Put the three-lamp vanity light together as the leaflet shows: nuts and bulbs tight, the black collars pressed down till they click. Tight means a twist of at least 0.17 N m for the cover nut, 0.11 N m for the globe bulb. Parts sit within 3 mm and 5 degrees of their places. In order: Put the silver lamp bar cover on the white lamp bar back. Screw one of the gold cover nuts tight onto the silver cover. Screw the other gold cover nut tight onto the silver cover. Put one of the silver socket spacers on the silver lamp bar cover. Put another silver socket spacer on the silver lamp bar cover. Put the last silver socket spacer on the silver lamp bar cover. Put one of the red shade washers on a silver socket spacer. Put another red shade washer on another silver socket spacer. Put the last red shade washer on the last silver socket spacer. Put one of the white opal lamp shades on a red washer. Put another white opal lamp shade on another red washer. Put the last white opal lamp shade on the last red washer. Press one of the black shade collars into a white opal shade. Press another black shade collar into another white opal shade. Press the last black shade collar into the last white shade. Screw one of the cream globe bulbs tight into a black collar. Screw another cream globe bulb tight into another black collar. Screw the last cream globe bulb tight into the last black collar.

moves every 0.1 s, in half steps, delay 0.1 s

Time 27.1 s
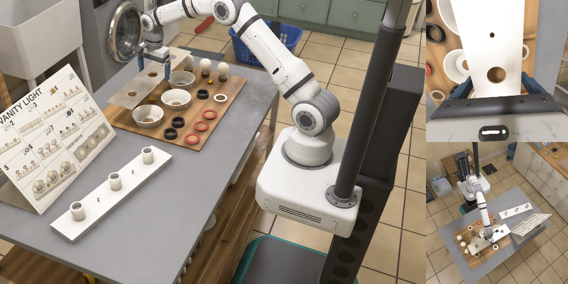C540 R448726612494600504410493543104e519625558

R514494385
R509494385497504501500
R508496384
R506496384498504499500
R503496384
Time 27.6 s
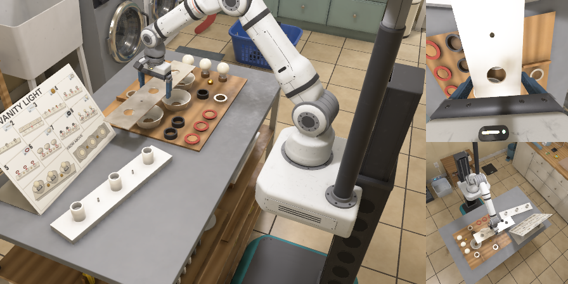C540 R451726583494600503412493547104e522614543

R503494384500504500500
R505494385
R505494385497504501500
R503496384
R502496386498504499500
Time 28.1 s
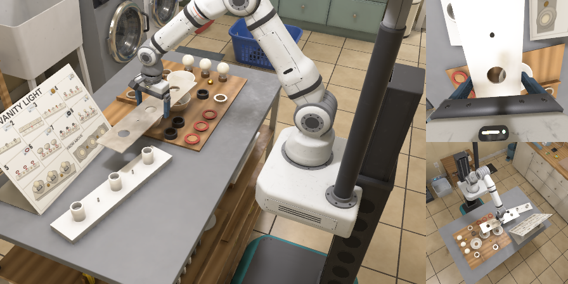C540 R452726550495600503414494550104e524608529

R503496384500504500500
R503496384
R505496385499502502500
R504494387498504499500
R505496385498504499500
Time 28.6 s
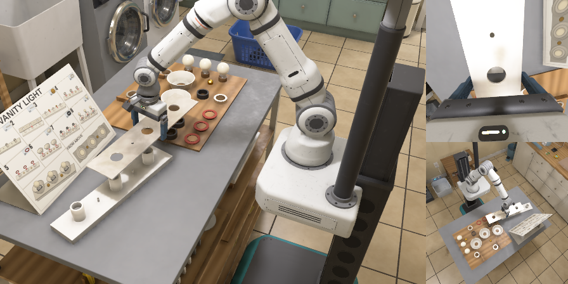C540 R453726524495600504416493553104e525606515

R503496384
R503496384499502502500
R503496384499504502500
R502500391
R503504400498502499500
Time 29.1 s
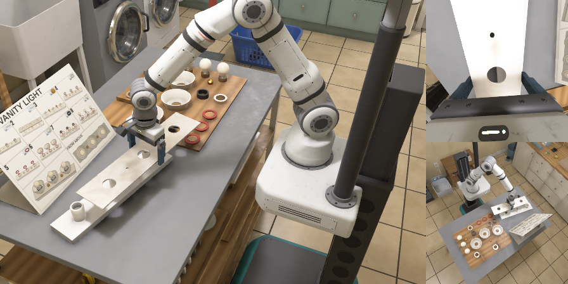C540 R454726492495600504418494557104e525606502

R502510419498502499500
R502514444
R501514470499502502500
hold
hold
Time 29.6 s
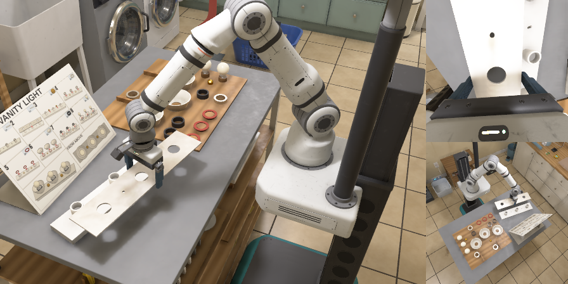C540 R454730479495600504419494558104e523609496

hold
R500496500
hold
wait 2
R488496507
R474496514
